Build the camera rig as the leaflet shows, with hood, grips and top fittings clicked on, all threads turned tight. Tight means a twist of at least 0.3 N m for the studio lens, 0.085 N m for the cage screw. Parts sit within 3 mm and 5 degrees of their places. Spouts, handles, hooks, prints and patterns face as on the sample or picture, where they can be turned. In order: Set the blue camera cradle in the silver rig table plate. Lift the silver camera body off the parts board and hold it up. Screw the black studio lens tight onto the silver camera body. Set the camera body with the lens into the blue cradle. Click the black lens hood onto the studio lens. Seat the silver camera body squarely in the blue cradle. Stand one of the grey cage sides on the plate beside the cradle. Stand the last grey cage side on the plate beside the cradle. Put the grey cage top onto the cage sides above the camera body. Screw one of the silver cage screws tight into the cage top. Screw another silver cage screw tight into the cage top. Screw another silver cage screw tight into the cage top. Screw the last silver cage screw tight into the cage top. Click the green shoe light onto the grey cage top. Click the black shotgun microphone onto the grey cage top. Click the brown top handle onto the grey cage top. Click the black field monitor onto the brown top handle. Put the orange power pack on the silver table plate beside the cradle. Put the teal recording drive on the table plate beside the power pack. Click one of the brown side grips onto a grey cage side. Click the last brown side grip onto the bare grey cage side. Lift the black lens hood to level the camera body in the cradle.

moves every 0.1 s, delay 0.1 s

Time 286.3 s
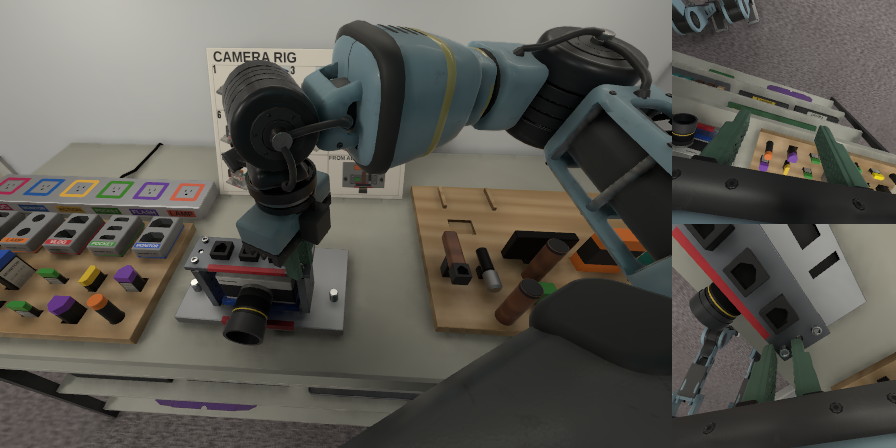C547 R490583309505600501535498594017e562530330 L414552254500600500400500497070e373516192 E473547

R500500501499439501500
R500500500499440500500e500503500
R500500500499441500500
R500500500499442500500
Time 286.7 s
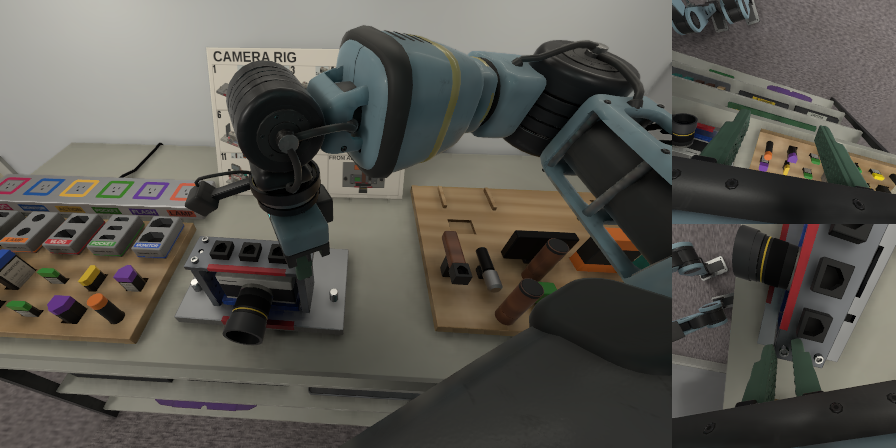C547 R490584309503600502449500586017e562533330 L414552254500600500400500497070e373516192 E473547

R500501500499442500500
R500499501499441501500e500503500
R500500500499441500500
R500500500499440500500
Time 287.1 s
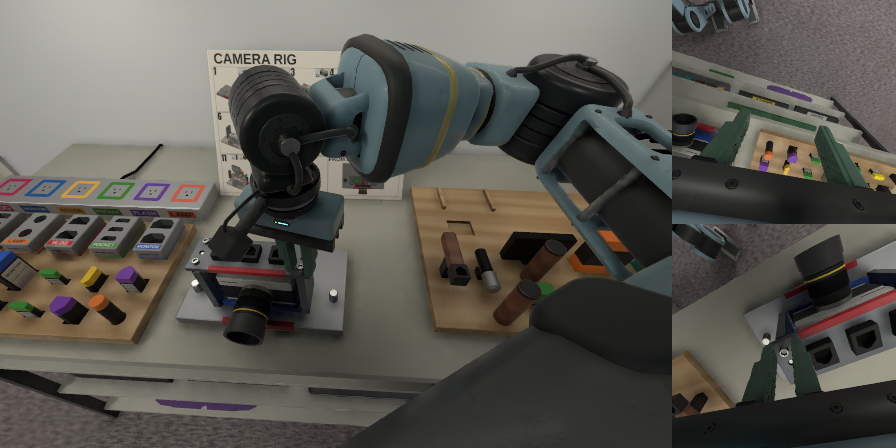C547 R490584309503600501401502517017e563536331 L414552254500600500400500497070e373517192 E473547

R500499500499440500500
R500500500499440500500e498502500
R500500500500443500500
R500500500500449500500
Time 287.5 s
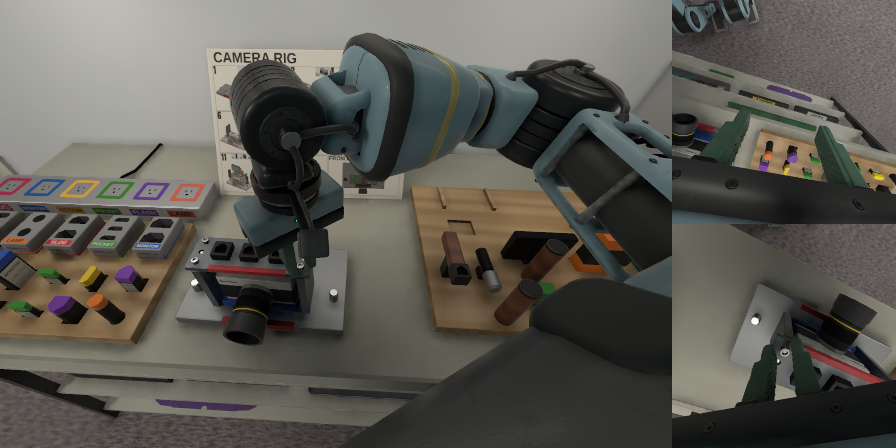C547 R490583309503600500425502433017e562537331 L414552254500600500400500497070e373516192 E473547

R500500500500462500500
R500500500500482500500
R500500500
hold
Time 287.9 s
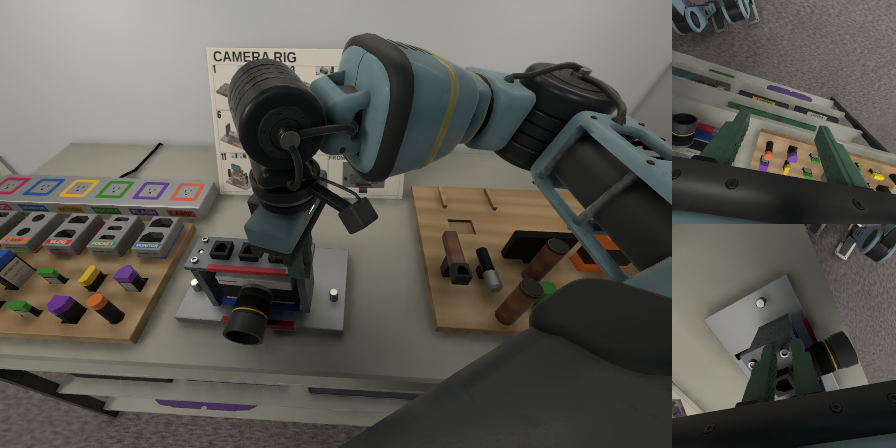C547 R490583309503600501470502405017e562538331 L414551254500600500400500497070e373516192 E473547

R500500500500500500500
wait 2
R500500500500519500483
R500500500500539500500e502496500
R500500500500551500500
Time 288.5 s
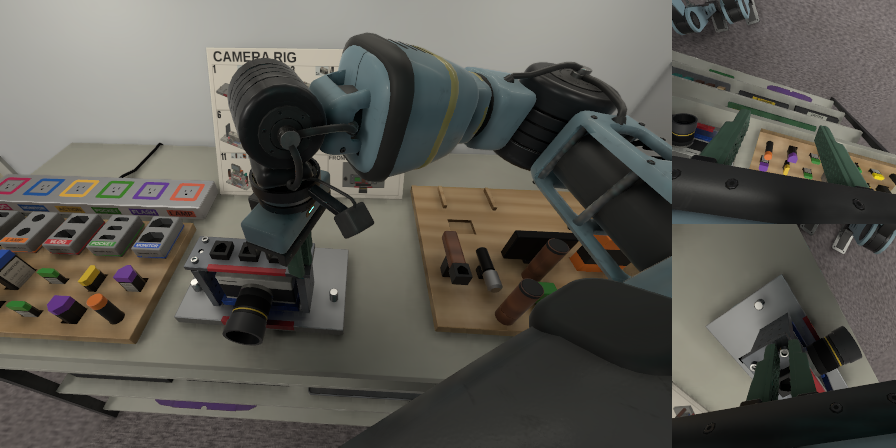C547 R490583309503600501461502408012e562538331 L414552254500600500400500497070e373516192 E473547

R500500500500556499500
R500500500501560499500e501494500
R500500500501561499500
R500500500501560500500
